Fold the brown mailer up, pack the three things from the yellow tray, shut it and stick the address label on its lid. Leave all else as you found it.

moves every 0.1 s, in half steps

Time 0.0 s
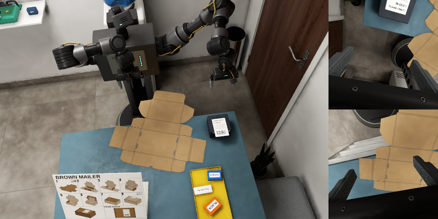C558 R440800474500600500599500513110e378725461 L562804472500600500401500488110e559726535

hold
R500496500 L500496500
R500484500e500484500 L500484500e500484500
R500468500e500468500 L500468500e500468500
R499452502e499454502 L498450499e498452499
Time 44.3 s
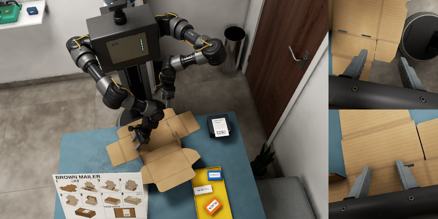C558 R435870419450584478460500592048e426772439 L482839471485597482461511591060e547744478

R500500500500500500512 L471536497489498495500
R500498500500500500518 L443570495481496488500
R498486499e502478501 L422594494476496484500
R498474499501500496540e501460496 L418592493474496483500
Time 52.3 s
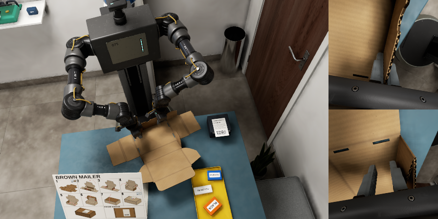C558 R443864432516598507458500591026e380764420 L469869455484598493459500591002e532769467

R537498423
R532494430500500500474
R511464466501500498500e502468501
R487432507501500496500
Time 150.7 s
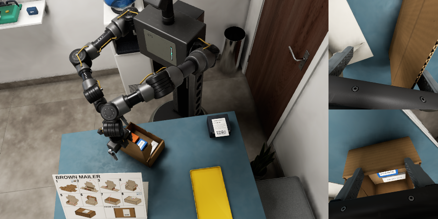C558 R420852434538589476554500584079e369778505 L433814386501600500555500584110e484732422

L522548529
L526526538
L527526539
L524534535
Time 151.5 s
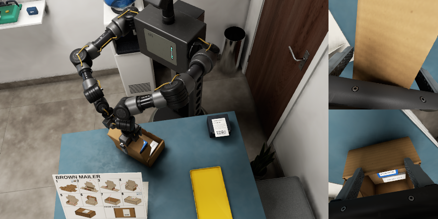C558 R420852434538590476554500584079e369779504 L442827400500600500554500584110e499736411

R500534500 L510572510
L508546507
hold
hold
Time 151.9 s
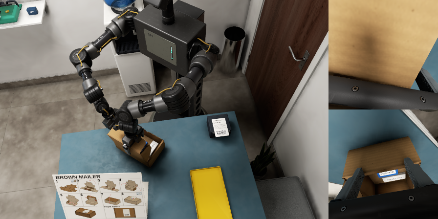C558 R420852434538589476554500584079e369779505 L444834402500600499554501584110e500741409

hold
L505470504
L512434516
L520420530506500495500e526438511
L527440539513500490500
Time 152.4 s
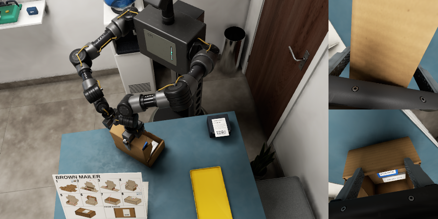C558 R420852434538589476554500584079e369779505 L446824406500600500554500584110e504734410

L531460544520500487500
L531476544524500485500e502478509
L531492544528500481500e490482513
L530502543531500479500e478496511
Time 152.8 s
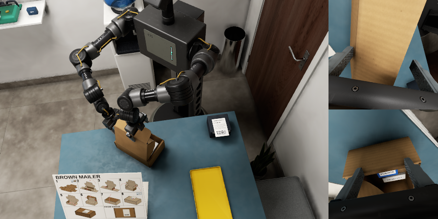C558 R420852434538590476554500584079e369779505 L451818414508599512554486583110e504729412

L527510539533500477500e475512507
L524514535534500479500e469520506
L523520533534500479500e463520511
L520526533534500479500e458522514
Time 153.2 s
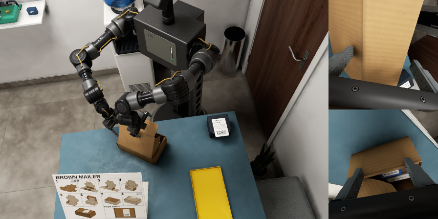C558 R420852434538590478553498585080e369779504 L457818422522592534549460577110e500731413

L510522523524502485500
hold
L500512507
hold
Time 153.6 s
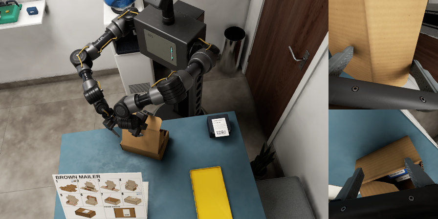C558 R420853434539590478553497584079e370779504 L459820425527587541547451574110e496732415

hold
L494514495505502496465
L492518489503502498500
L488524484
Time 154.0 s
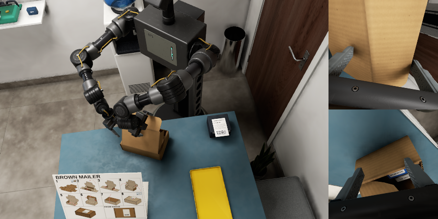C558 R420852434538590478554498584079e370779504 L459820424527587541546451574109e496732415

L485528484504502499500
L488530487
L490532493506504498467
L493538500497504502500
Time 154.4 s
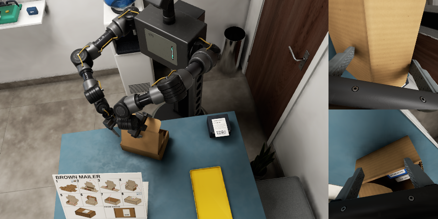C558 R420852434538590477554498584078e370779504 L458820422524589538547455576106e496732415

L495542504486506511500
L496542505479506516500
L497540502478508517490
L498538504476506518490
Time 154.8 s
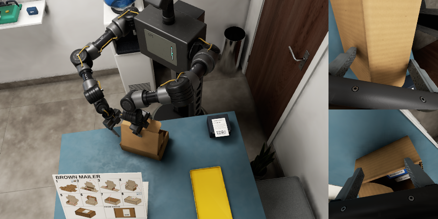C558 R420852434538590478554498584079e370779504 L457822422515596523550473583099e506731410

L498538504475508517490e523500490
L498532501473506518490e515498493
L497530500473506518490e508500497
L496530498473506518490
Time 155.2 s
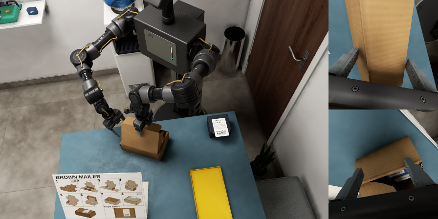C558 R420853434539590478554497584080e370779504 L457827423501600501552499585090e510730409

R496528498 L497534500472504519490
L497536500471504517490
L497540500471504517490
L496544498474504515490
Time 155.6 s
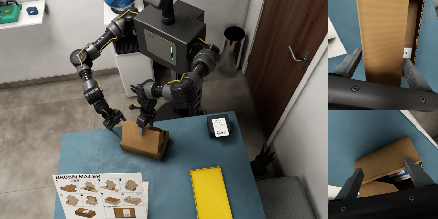C558 R420853434539590479554497584080e370779504 L457830422486596478551527582079e508731409

R496528498 L493542490474502515490
L492538489474502515490
L492534489474502515477e437526523
L496532495477502513500e435528524
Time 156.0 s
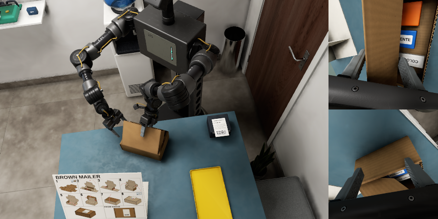C558 R420853434539590479554497584080e370779504 L456837420472586457545552573055e498736412

L501534504483502508500e437534526
L503534508489502506500e447536523
L503536508495502504497e461532517
L505534506503500498500e489526498
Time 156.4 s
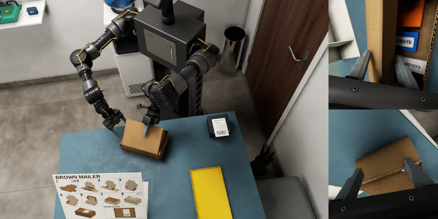C558 R420853434539590478554497584080e370779504 L456842422467579449543561567048e488742416

L505528506510500493500e512518486
L503518500510500493500
L502514499508500494532
L504510502514500489500
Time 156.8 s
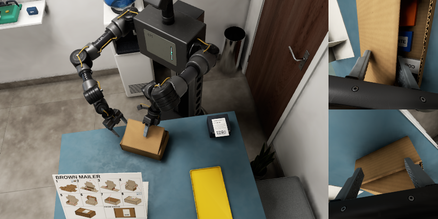C558 R420853434539590478554497584080e370779504 L457845423470583453545556569047e489744414

L510510510525500483500
L512506513534500479500
L512506516536500478500
L509508516536500478500
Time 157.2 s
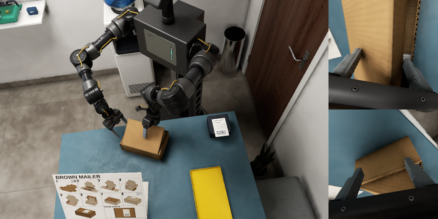C558 R420853434539590478554497584080e370779504 L460846426480593469550537578081e500743409

L509512516535500476500
L508514514536500478500
L508520514533500480500e516512491
L506528511528500484500
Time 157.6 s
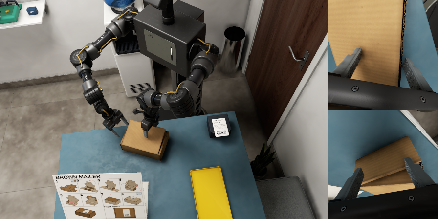C558 R420853434539590479554497584080e370779504 L461848430494599490554512584080e506744406

L506532508519500485500
L502524503511500492500
L501518502506500495500
hold
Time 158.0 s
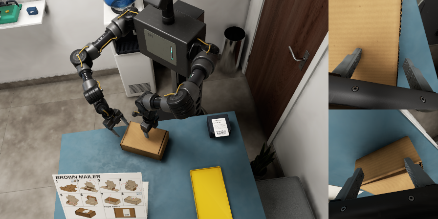C558 R420853434539590478554497584080e370779504 L462850431499600498554503584081e505746406

hold
R496514498 L503506500
R496500498 L503494500
R498486497 L503482500
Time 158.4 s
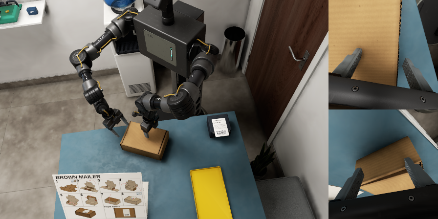C558 R420852434538590479554497584080e370778504 L462850431499600499554501584080e506745406

R499472498 L501474502503498498460
R500462500 L502478506502486499460
R501462502 L504490509500472500460
R500476500 L507500510500464500460
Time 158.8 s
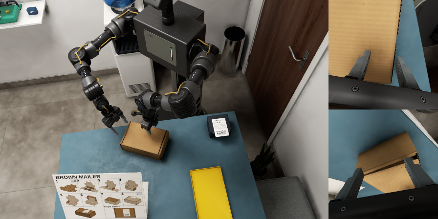C558 R420845434536591477554500584080e369775504 L463846432500600500544500590041e507743406

L506502508500464500461
L504502505500474500500
hold
R501500502
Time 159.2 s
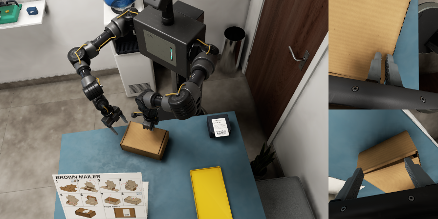C558 R420845434535591477554500584080e369774504 L463846433500600500530500595009e507744405

hold
hold
hold
hold
R502500503 L500502500
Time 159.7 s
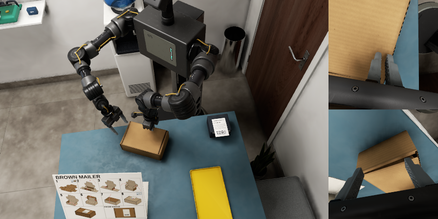C558 R420845434535591477554500584080e369774504 L463846433500600500530500595009e507744405

hold
R501500504
hold
hold
hold
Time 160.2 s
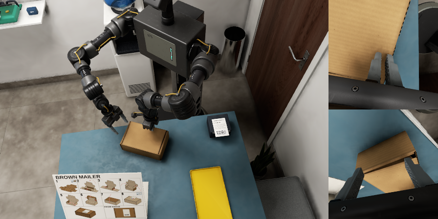C558 R420845434535591477554500584080e368774504 L463846433500600500530500595009e507744405

L500502500
L500506500
L498510501
L498512501
